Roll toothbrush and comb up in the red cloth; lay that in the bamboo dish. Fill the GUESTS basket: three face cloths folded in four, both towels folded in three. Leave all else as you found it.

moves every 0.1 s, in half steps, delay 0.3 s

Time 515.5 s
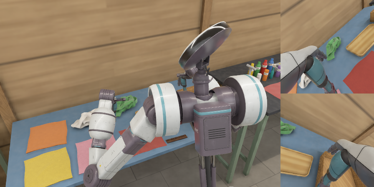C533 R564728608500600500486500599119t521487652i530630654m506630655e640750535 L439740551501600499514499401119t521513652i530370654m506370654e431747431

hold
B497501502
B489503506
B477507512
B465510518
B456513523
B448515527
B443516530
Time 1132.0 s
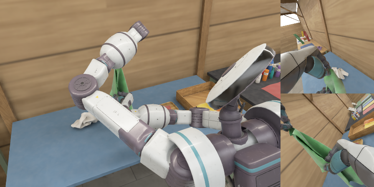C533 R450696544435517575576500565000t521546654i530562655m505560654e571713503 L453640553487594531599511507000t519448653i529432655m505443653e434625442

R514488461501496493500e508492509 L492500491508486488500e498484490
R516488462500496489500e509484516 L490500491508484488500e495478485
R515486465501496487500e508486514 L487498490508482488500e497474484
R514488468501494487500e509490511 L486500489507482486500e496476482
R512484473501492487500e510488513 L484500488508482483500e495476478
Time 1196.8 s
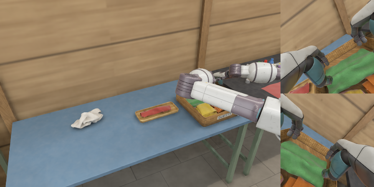C533 R634744637495599512461486591046t521525653i530591654m506592655e760691575 L591745619495599512538513409047t521475653i530408655m505409655e550652493

R493516534491500495500 L475516527489500496500i500498500m500498500e519502524
R494518531492500497500 L476516524491500495500e516510521
R495514528492500497500 L480518520492500497500e516508517
R494506522495502498500 L484510518495500498500e515504515
R496506515497500497500 L490504513497500499500e509508511
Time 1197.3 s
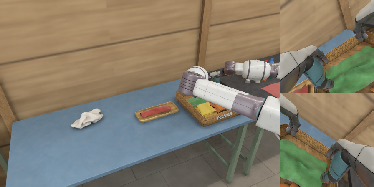C533 R633748646499600502461498592070t521513653i530603654m506604655e751690576 L584749626499600502539503408070t521487653i530396654m505396654e555653499

L493506503e502510504
R501500502500500500500 L498500501500500500500
hold
hold
hold
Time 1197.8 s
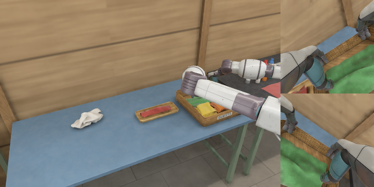C533 R632752651502600497461504592071t521512653i530604654m506604655e745690576 L581753629502600497539497408071t521487653i530396655m505396655e558656503

hold
L498502501
hold
hold
hold
R498502501 L498502501
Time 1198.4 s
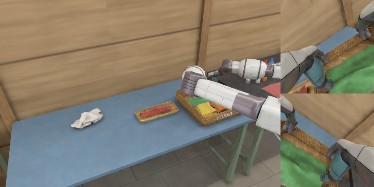C533 R632751651502600497461503592071t521512653i530604654m506604655e745690576 L581752629502600497539497408071t521487653i530396655m505396655e558656502

R497506503497500499500 L497506503497500499500
R497510503 L498510505
R498512505497500499500 L498512505497500499500
R500512504497500499500 L500512504496500500500
R498508505497500499500 L500510504496500500500
R498510505497502499500 L500510504497500499500
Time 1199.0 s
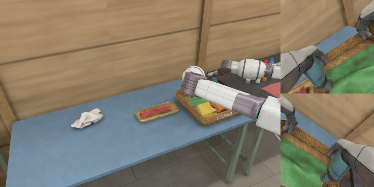C533 R631753652502600496461505592071t521512653i530604654m506604655e744690576 L580754630502600496539495408071t521487653i530396655m505396655e559657503

R497510503497502499500 L497510503497500499500
R497510503497500499500 L497510503497500499500
R500510504497500499500 L499510503
R499512503497500499500 L499512503497500499500
R499510503 L499512503
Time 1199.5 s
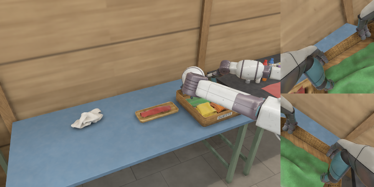C533 R631756653503600493462508592071t521512653i530604654m506604655e741691576 L580757631503600492539492408071t521487653i530396655m505396655e561659505

R499510503497500499500 L499512503497500499500
R499512503 L498512501
R498512501 L498510501e505502507
R499512503 L498512501497500499500e508500508
R499512503497500499500 L499512503m501499500
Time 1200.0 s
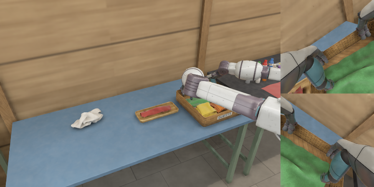C533 R631759653504599490462511592071t521512653i530604654m506604655e738692576 L580760632504599490539489408071t521487653i530396655m505397655e562662507

R501502502500500500500 L501502502500500500500
R498496501500500500500
L498496501
hold
hold
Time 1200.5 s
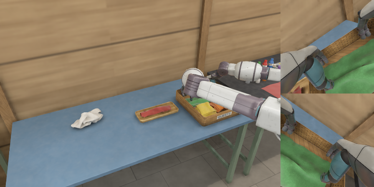C533 R631760654504599490462511592071t521512653i530604654m506603655e737693575 L579762632504599490539489408071t521488653i530396655m506397655e563662508

hold
Ri500499500
R503502492t500497500i500503500m500503500 L504500494t500504500i500496500m499496500
R506502484503498501500t500493500i500506500m500507500 L507502486503500501500t500507500i500493500m499491500
R509502481505498502500t500490500i500510500m500510500 L510502483t500510500i500490500m500490500
R510502483t500489500i500511500m500511500 L510500483503500501500t500511500i500489500m500490500
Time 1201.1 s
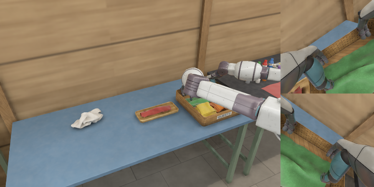C533 R630760654504599490462511592071t521512653i530603654m506604655e737693575 L579761632504599490539489408071t521488653i530396655m506396655e563662508

R507502490501500502500t500489500i500511500m500511500 L507500490503500501500t500511500i500489500m500490500
Rt500492500 Lm500493500
Ri500504500
hold
hold
